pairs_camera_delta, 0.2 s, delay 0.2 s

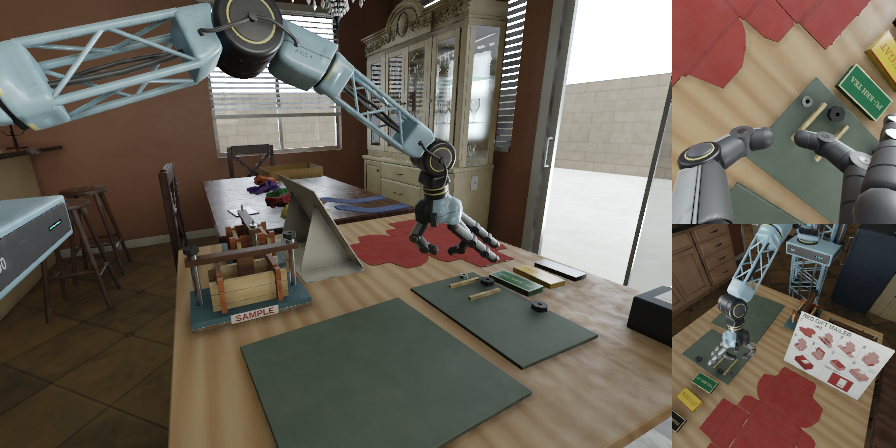R 290 77 911, 24 85 46, 88 0 -47, 24, tips 0 -25 158, 30 125 157, 0 23 161, -30 125 157. Base. Camera 439, -4 -96 -29

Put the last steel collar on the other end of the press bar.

position x=+63 y=+21 z=+20 rotation rx=-0.9 ry=-1.1 rz=-1.0 grip=+1 thumb thumb_x=+0 thumb_y=-1 thumb_z=+0 index index_x=+0 index_y=+0 index_z=+0 middle middle_x=+0 middle_y=+0 middle_z=+0 ring ring_x=+0 ring_y=+0 ring_z=+0 | base forward=+0 left=+0 turn_left=+0.0
